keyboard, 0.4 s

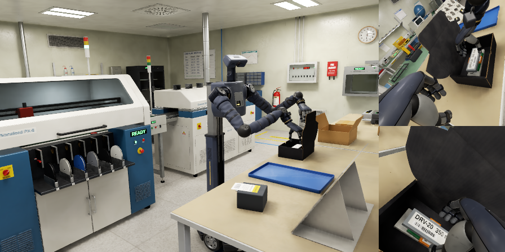R 722 485 1854, 0 100 3, 79 2 -61, 58, tips 15 10 124, 21 83 125, 4 83 125, -13 84 121, -28 86 110. L 854 386 2071, 1 99 -14, -10 14 99, 30, tips 15 -24 124, 21 -69 125, 4 -70 125, -12 -69 122, -28 -72 109. Base. Camera 1428, -1 19 98, 100 3 0

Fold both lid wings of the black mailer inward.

R> r4 w1 x1 L> x1
